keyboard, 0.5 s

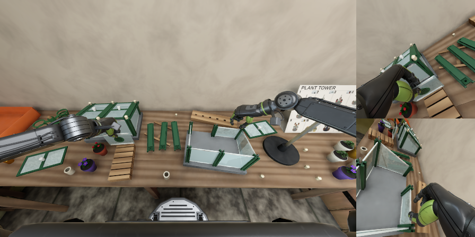R 298 476 372, -1 100 0, -84 -1 53, 15, tips 15 25 124, 15 67 126, 6 44 74, -10 40 66, -21 39 59. L -299 482 319, 0 100 1, 10 1 -100, 0, tips 15 -40 124, 24 -53 126, 6 -53 125, -10 -42 56, -22 -41 51. Base. Head 0 49. Camera 650, 0 75 66, 100 0 0

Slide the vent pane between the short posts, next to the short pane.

R> x1 L> d67 r80 w14 i1 e3
